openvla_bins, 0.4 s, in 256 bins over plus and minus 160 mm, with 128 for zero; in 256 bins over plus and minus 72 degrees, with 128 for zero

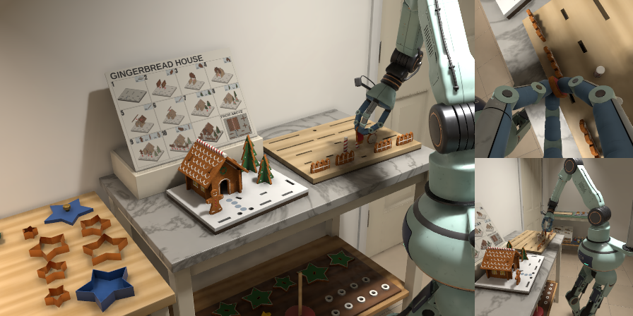R 383 -89 1621, -51 85 11, 38 11 92, 3, tips 0 -9 145, 11 6 147, -6 1 146. Camera 1628, -5 -90 -44

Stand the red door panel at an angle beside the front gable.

53 137 82 141 168 122 0 128 128 128 128 128 128 128 128 128
